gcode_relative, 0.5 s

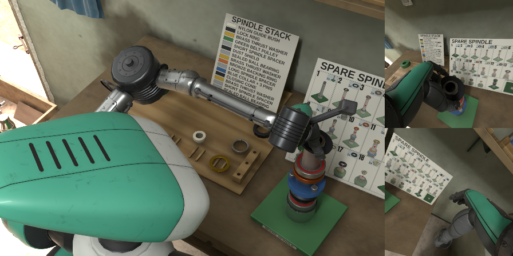R 466 -407 404, 2 0 -100, 100 3 2, 96, tips 15 -12 123, 21 106 124, 4 106 125, -13 107 122, -28 104 102. L 485 -130 302, 31 -31 -90, -74 -67 -2, 45, tips 15 -6 125, 15 -87 126, 6 -45 63, -10 -43 56, -22 -42 51. Base. Camera -149 -341 1050, 51 44 -74, 61 -79 -5

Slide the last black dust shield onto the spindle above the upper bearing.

T2 G91 G1 X-0.8 Y0.9 Z8.2 A-3.3 B-2.5 C-3.0 S30.1
